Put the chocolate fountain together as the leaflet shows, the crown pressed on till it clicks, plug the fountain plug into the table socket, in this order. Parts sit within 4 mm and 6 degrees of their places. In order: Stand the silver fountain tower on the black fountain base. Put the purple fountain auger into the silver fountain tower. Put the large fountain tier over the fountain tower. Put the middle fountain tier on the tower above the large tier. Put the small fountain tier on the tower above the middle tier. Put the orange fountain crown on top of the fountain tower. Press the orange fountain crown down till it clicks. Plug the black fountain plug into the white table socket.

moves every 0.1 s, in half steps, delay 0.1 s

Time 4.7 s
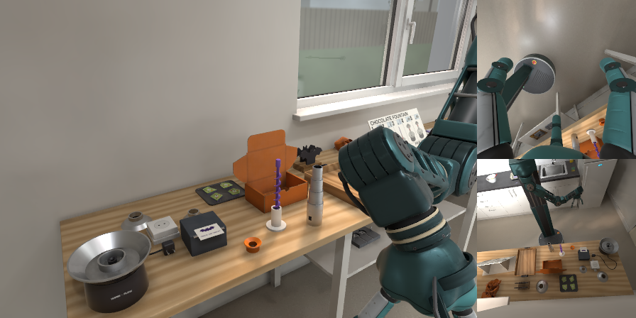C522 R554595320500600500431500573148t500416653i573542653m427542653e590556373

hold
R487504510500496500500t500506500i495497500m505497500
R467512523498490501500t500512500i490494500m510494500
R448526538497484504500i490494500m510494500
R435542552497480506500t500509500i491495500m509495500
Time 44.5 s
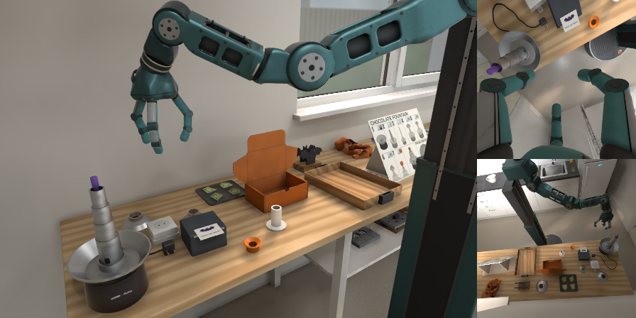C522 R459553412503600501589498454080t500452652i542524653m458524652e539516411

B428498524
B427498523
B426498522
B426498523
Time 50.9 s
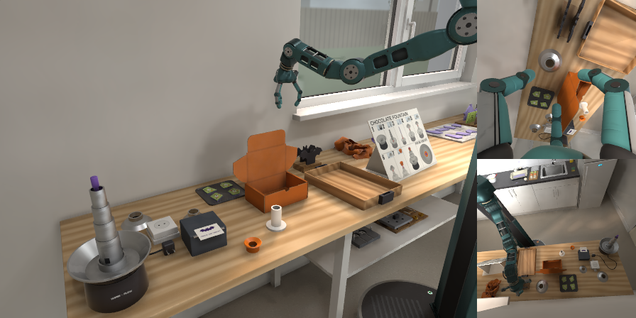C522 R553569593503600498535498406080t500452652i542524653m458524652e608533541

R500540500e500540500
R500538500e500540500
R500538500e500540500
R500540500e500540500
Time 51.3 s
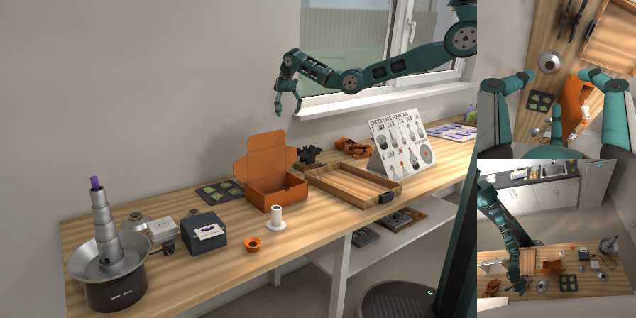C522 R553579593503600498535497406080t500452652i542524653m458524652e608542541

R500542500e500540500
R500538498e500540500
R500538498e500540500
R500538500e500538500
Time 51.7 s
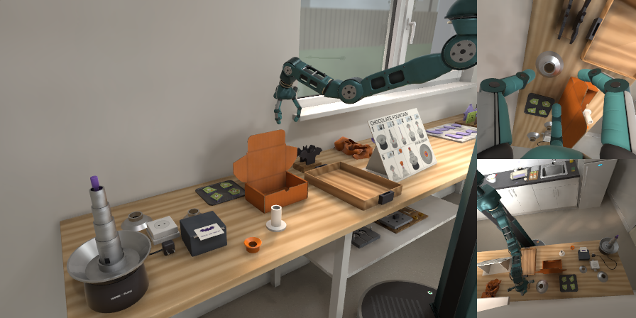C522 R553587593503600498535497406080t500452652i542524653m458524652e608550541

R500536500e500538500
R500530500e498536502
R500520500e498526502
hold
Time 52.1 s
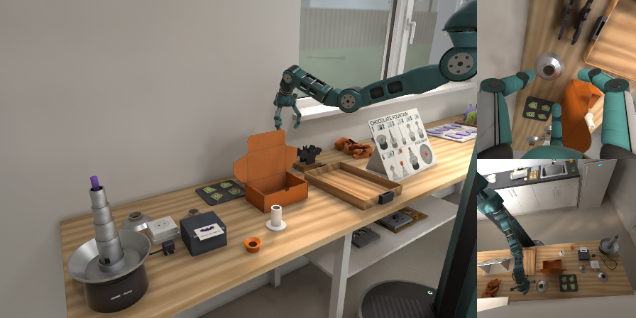C522 R553595593503600498535498406080t500452652i542524653m458524652e608558541

hold
hold
hold
hold
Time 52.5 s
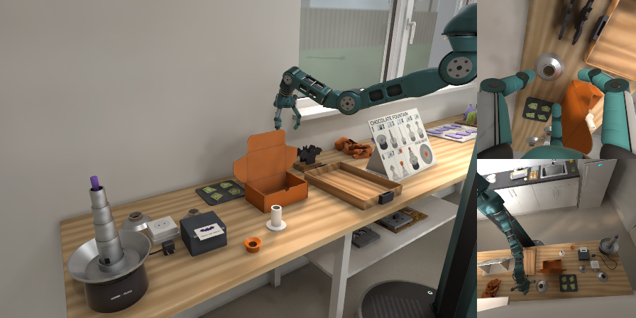C522 R552596593503600498535498406080t500452652i542524653m458524652e608560541

R496520498499494506500
R492542495501486512500
R489560493500482518500
R487568491500480520500
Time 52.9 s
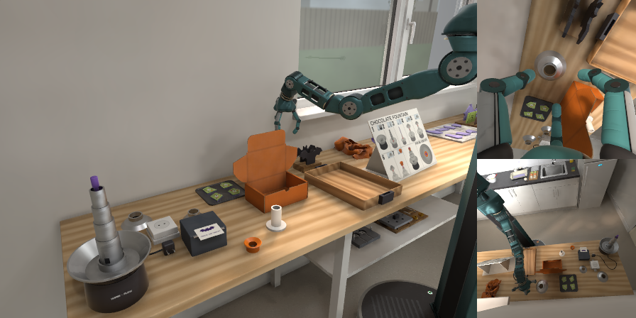C522 R551602593497600499541500409080t500452652i542524653m458524652e610564540

R487572491500478522500
R487572491500478522500
R489570491500478522500
R491564493502480520500
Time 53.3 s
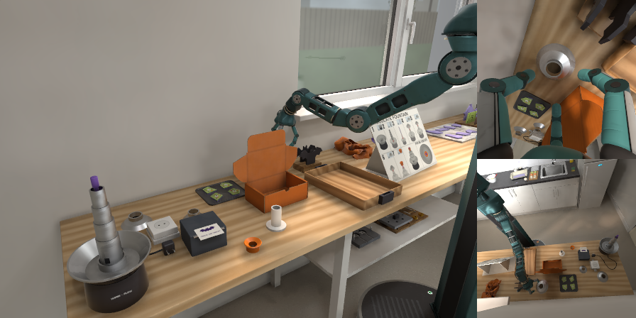C522 R548618590482598497555507417080t500452652i542524653m458524652e617576538

R492550495503486516500
R494536496501490510500
R496518498499494506500
hold
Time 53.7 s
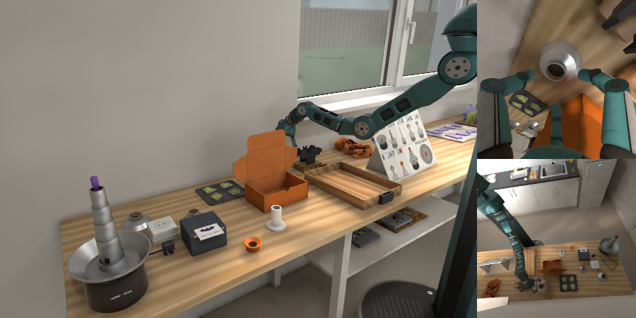C522 R546627589472596495562514423080t500452652i542524653m458524652e623583536

hold
hold
hold
R502520498
R502540496
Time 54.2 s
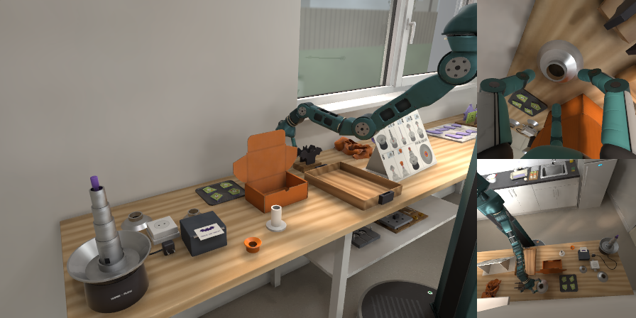C522 R546627589472596495562514423080t500452652i542524653m458524652e623583536

R502556496
R500560498
R500558498
R500548498t500503500i497499500m502499500
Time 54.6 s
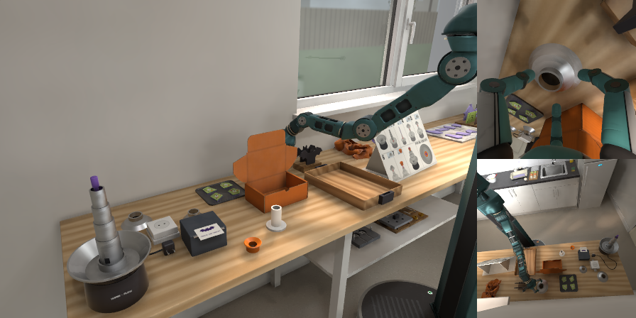C522 R546638589472596495562514423080t500452652i542524653m458524652e624584535

R500538498t500506499i493496499m507496499
R500528500t500502500i498499500m502499500
R500514500t500507500i491495499m509495499
Rt500499500i502501500m499501500
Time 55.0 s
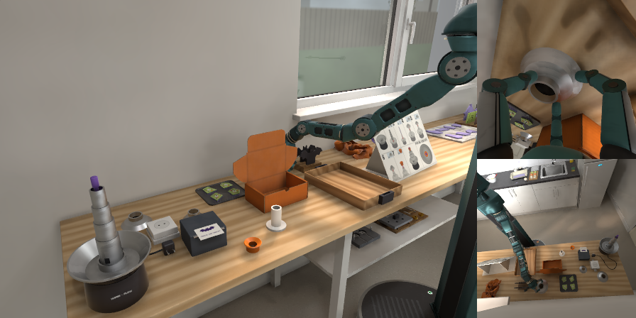C522 R546647589472596495562514423071t500456652i538522652m462522652e623584536

Rt500499500
Rt500496500
Rt500503500i497498500m502499500
Rt500509500i491495500m509495500
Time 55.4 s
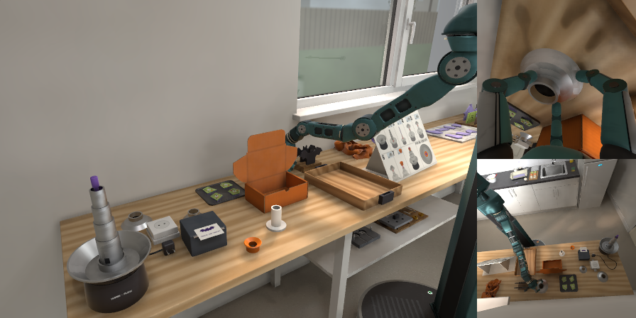C522 R546647589472596495562514423073t500455652i539522652m462522652e623584536

Rt500502500i498499500m502499500
Rt500505499i494496499m507496499
Rt500507498i491495497m511494497
Rt500510497i488493496m513492496
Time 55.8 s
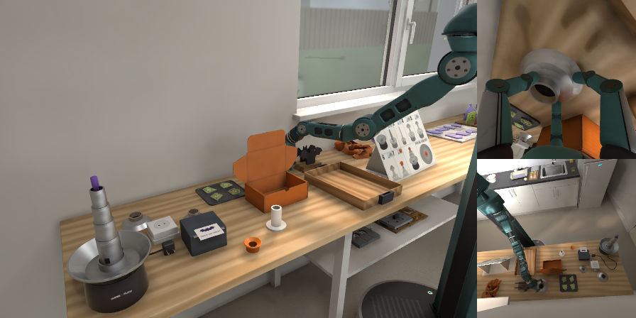C522 R546647589472596495562514423061t500460652i533519652m466520652e623584536

Rt500512497i488493496m514492496
Rt500512498i493496499m514492496
Ri495497499
hold
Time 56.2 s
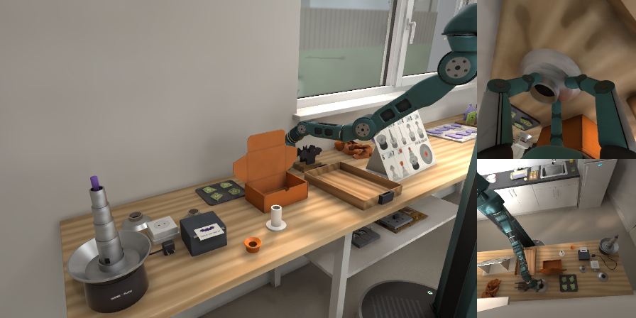C522 R546647589472596495562514423049t500463651i521512648m468518651e623584536

Rm514492496
R500496500
R500476500
R500452500
R500434500500502500500
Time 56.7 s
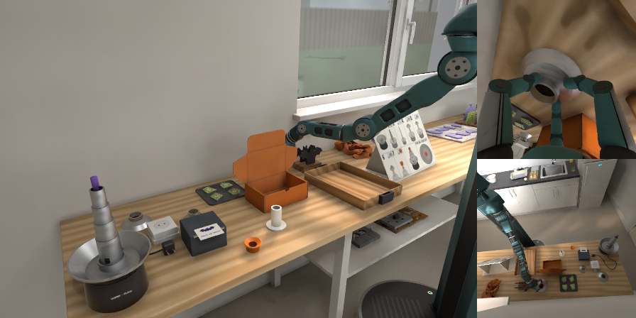C522 R546645589472596495562514423047t500463652i519511648m468518652e624584535

R502424498500506500500
R502412496500512500500
R503402494498520498500
R503396492500526500500
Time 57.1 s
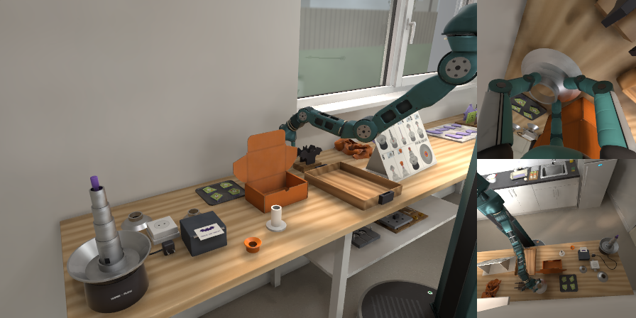C522 R547630588472596497558514420047t500463652i519511648m468518652e624585534

R505396492500530500500
R509398493500532500500
R506394495500534502500
R508394495502534502500
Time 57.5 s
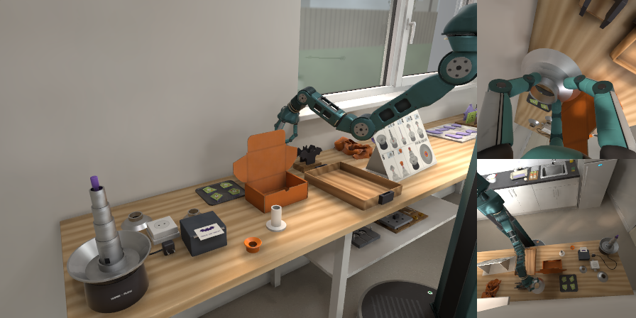C522 R548608587472596503540515409047t500463652i519511648m469518652e620582533

R508394495502532502500
R508396495502532502500
R508396495502532504500
R508396495502530504500
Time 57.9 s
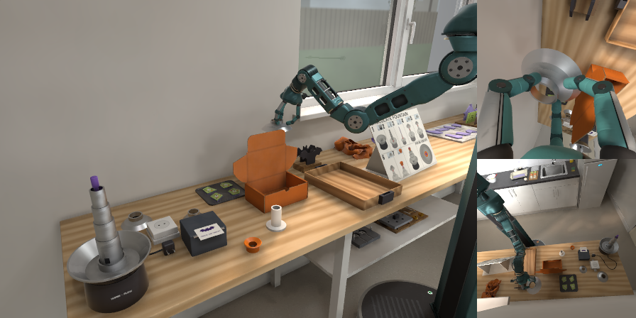C522 R550585586471595511516516403047t500463652i519511648m469518652e613574534

R508398495502528504500
R507404493502526504500
R507414493502522504500
R504434494502516504500
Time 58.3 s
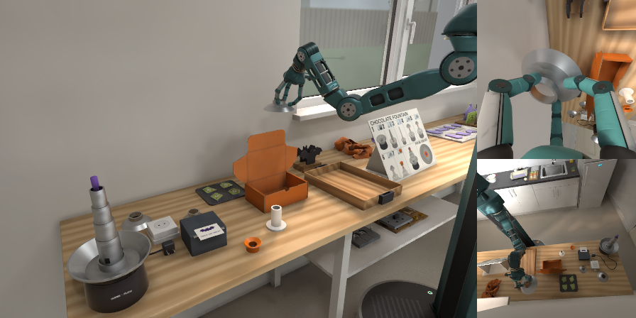C522 R551566585471594518497518402047t500463652i519511648m469518652e605562535

R502454496502512502500
R502476498
hold
hold
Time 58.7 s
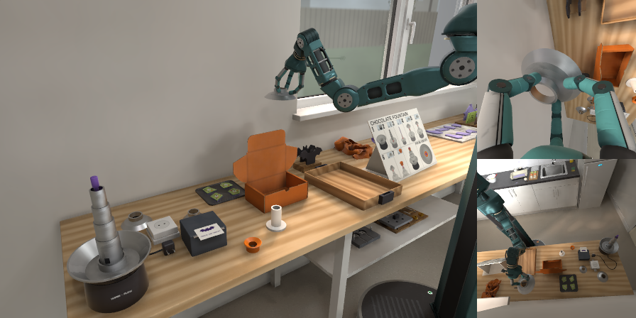C522 R552553584471593522485519403047t500463652i519511648m469518652e601555534

hold
hold
B500500501
B495500507
B485500518
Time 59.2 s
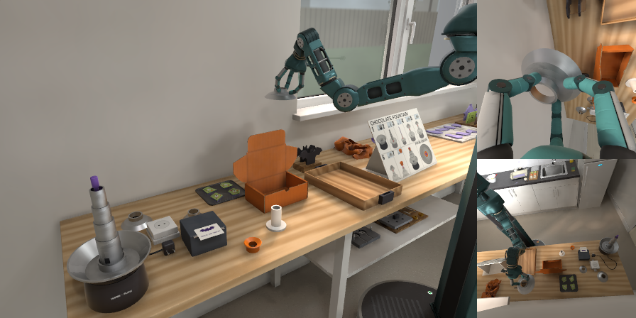C522 R552553584471593522485519403047t500463652i519511648m469518652e601555534

Rm513491496 B474499528
R507492493m513491496 B465499533
Rm513491496 B457499541
R506494499500500502500m513491496 B449499551
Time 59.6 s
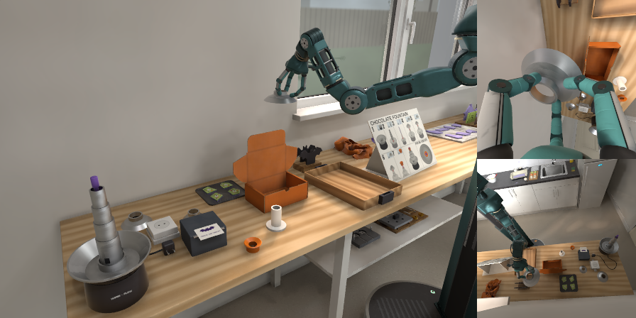C522 R552554567469593519496519402047t500463652i519511648m469518652e607555523

Rm512491496 B444498560
R502498499m512491496 B440498567
Rm512491496 B439498570
Rm512491496 B439498572
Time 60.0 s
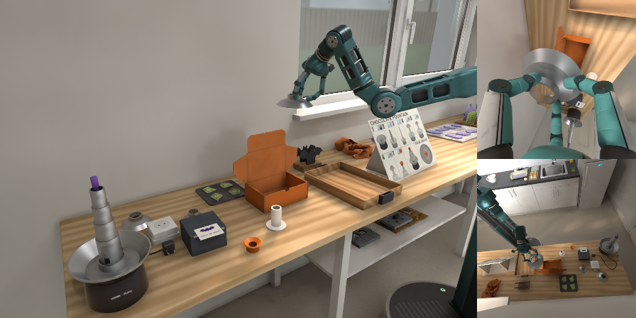C522 R564553537466593512514518403047t500463652i519511648m469518652e626555504

Rm512491496 B442498572
Rm512491496 B447498567
Rm512491496 B452498561
Rm512491496 B459499552
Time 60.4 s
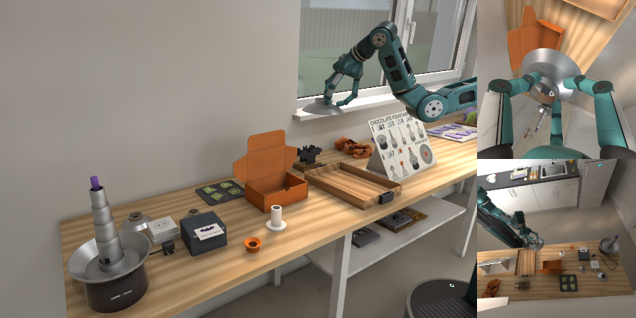C522 R583553506464593505534519408047t500463652i519511648m469518652e650555487

Rm512491496 B468500540
R496502502m512491496 B478500529
R495502503m512491496 B488500517
R493504502m512491496 B498501507
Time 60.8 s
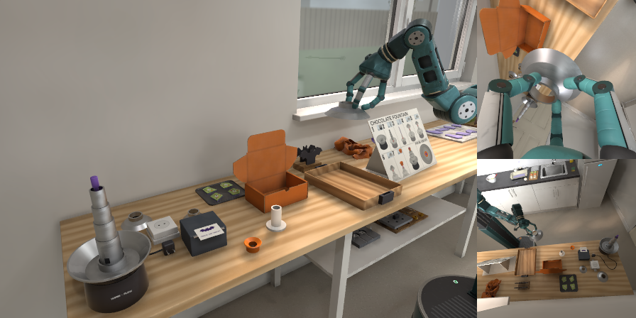C522 R596553492463593501545519412047t500463652i519511648m469518652e665555480

Rm512491496 B506501502
R494502500m512491496 B513501502
Rm512491496 B518501502
Rm512491496 B524501502
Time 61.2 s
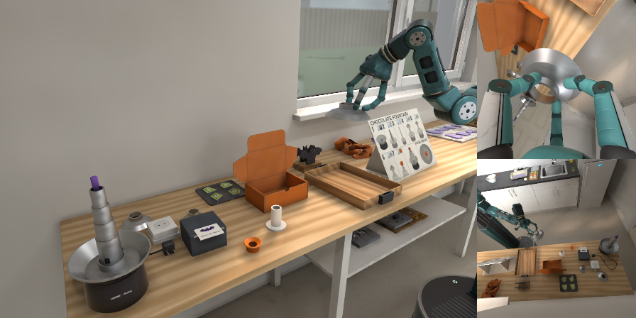C522 R595553490463593500546518413047t500463652i519511648m469518652e664555479

Rm512491496 B529501502
Rm512491496 B535501501
Rm512491496 B540501500
Rm512491496 B545500499
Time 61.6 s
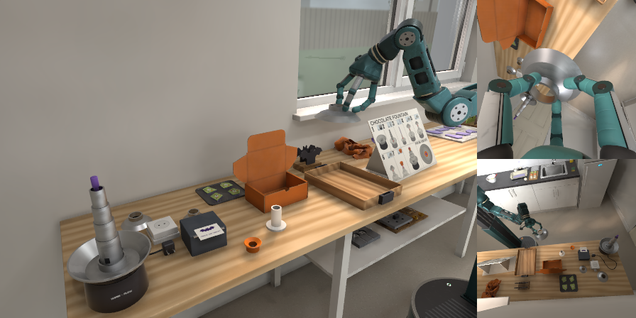C522 R584553483463593500547518414047t500463652i519511648m469518652e653555473

Rm512491496 B550500499
Rm512491496 B554500500
Rm512491496 B558501501
Rm512491496 B562501501
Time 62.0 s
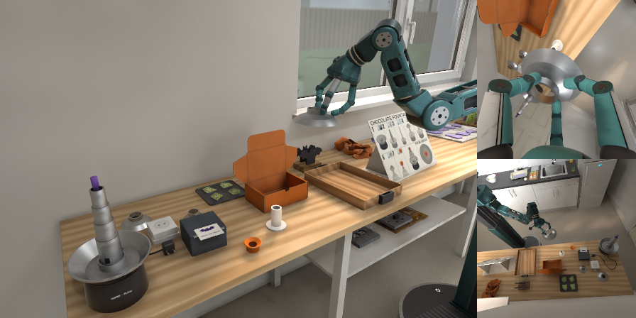C522 R564553475463593500547518414047t500463652i519511648m469518652e633555464

Rm512491496 B566500500
Rm512490496 B568500499
Rm512490496 B570500500
R500500500m512490496 B572500501
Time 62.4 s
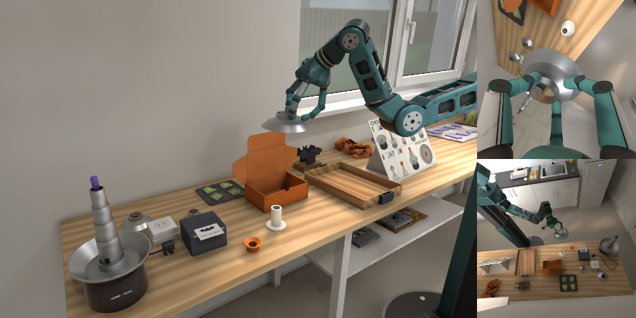C522 R542553464463593500547518414047t500463652i519511648m469518652e608555452

Rm512490496 B573500501
Rm512490496 B574500501
Rm512490496 B575500501
Rm512490496 B574500501
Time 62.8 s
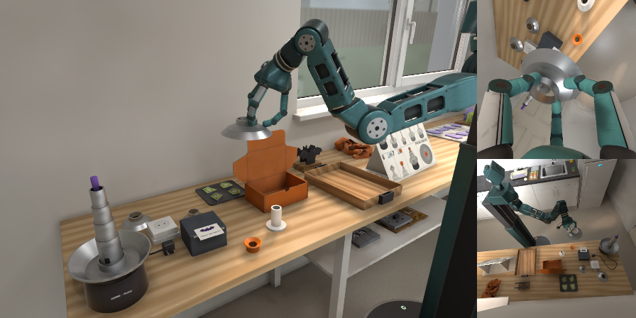C522 R510553449463593500547518414047t500463652i519511648m469518652e580555439

Rm512490496 B573500502
Rm512490496 B572500502
Rm512490496 B571500501
Rm512490496 B568500501
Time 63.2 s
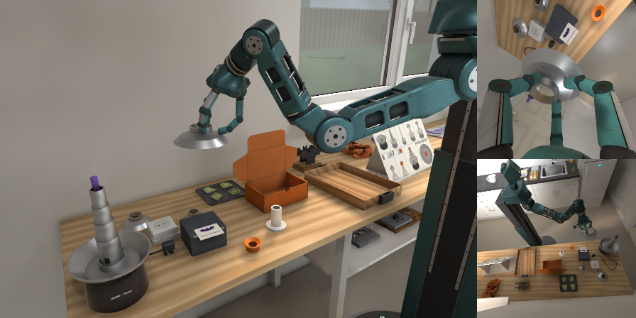C522 R481553435463593500548518414047t500463652i519511648m469518652e551555425

Rm512490496 B566500501
Rm512490496 B563500501
Rm512490496 B559500501
Rm512490496 B555500501
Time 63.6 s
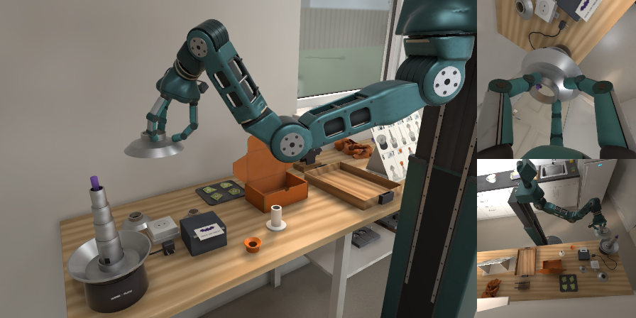C522 R455553422464593499548518414047t500463652i519511648m469518652e525555413

Rm512490496 B551500501
Rm512490496 B546500501
Rm512490496 B541500501
Rm512490496 B536500500
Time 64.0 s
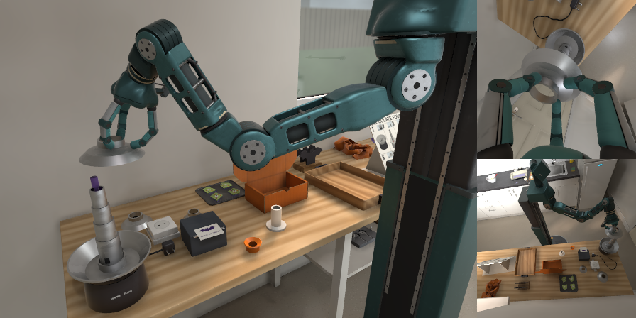C522 R435553412464593499548518414047t500463652i519511648m469518652e505555403

Rm512490496 B531500500
Rm512490496 B525500500
Rm512490496 B519500501
Rm511490496 B513500501
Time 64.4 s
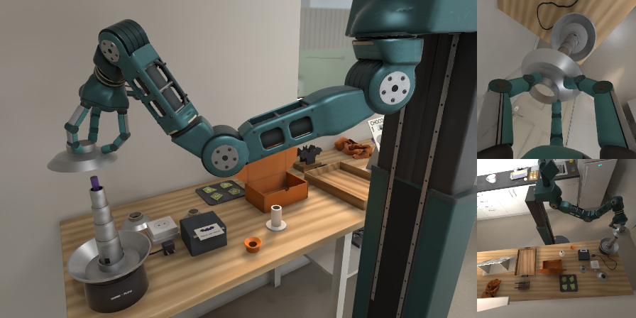C522 R424553406464593499548518414047t500463652i519511648m469518652e492555397

Rm511490496 B506500500
Rm511490496
Rm511490496
Rm511490496
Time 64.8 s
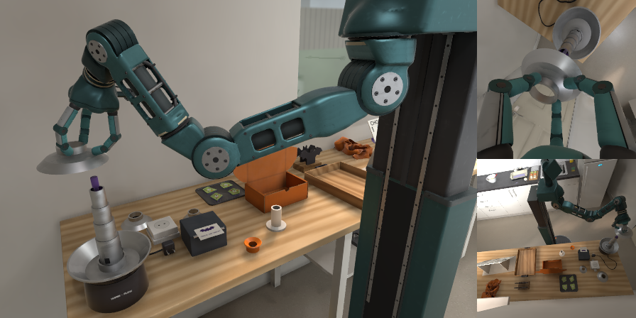C522 R420553404464593499548518414047t500463652i519511648m469518652e489555396

Rm511490496
Rm511490496
Rm511490496
Rm511490496
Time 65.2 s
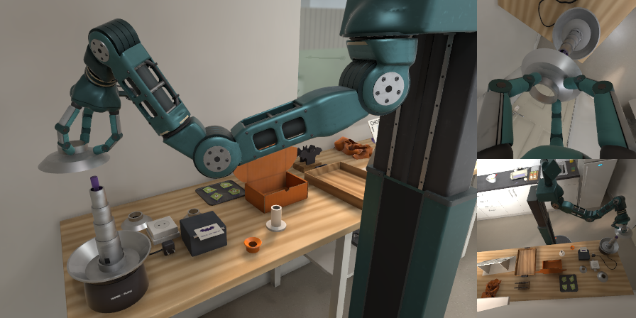C522 R420553405463593499548518414047t500463652i519511648m469518652e489555396

Rm511490496
Rm511490496
Rm511490496
R507506507m511489496
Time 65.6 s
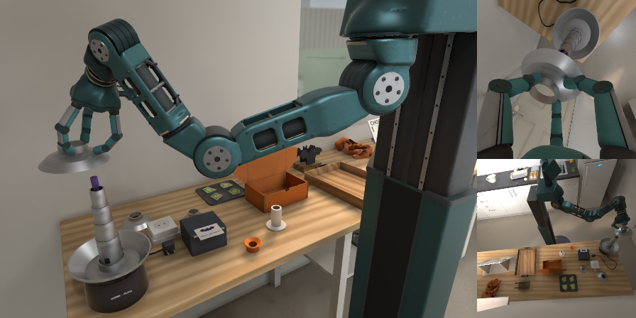C522 R420553405463593499548518414047t500463652i519511648m469518652e489555396

R521520519500504500500m511489496
R526530525500506500500m511489496
R521532522m511489496
R512524514500502500500m511489496
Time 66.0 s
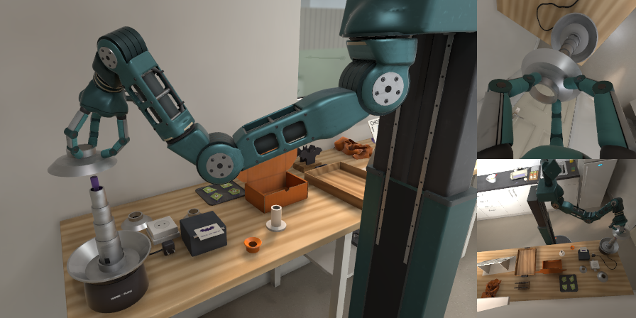C522 R423557408463593500546518413047t500463652i519511648m469518652e491560397

R503512506m511489496
Rm511489496
Rm511489496
Rm511489496
